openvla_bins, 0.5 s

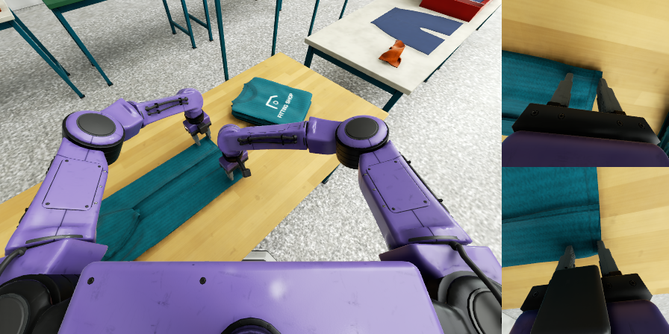R -60 21 743, 0 50 87, 74 -58 34, 45. L -211 -124 826, 0 50 87, 74 -58 33, 46. Base. Head 0 60. Camera 1487, 0 -50 -87

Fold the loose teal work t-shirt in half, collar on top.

128 133 135 128 128 128 121 127 133 136 128 128 128 125 128 128 128 128 128
